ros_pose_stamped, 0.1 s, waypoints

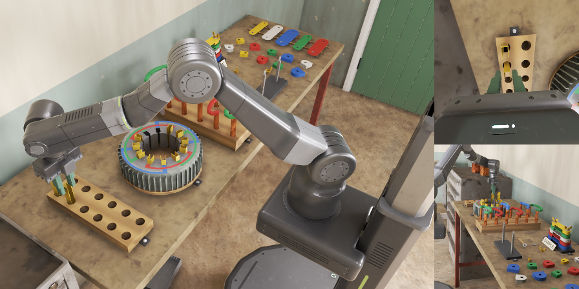R 612 392 95, 1 0 -100, 1 -100 0, 24. Base. Camera -65 776 891, 37 -64 -67, -84 -54 5
pose: {position: {x: 0.6119, y: 0.3922, z: 0.0954}, orientation: {x: 1.000, y: 0.005, z: 0.003, w: 0.001}}
gripper: {position: 0.0240}
base: {forward: 0.0000, left: 0.0000, turn_left: 0.000}

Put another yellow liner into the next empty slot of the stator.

pose: {position: {x: 0.6119, y: 0.3921, z: 0.0923}, orientation: {x: 1.000, y: 0.004, z: 0.002, w: 0.000}}
gripper: {position: 0.0180}
base: {forward: 0.0007, left: -0.0006, turn_left: 0.001}
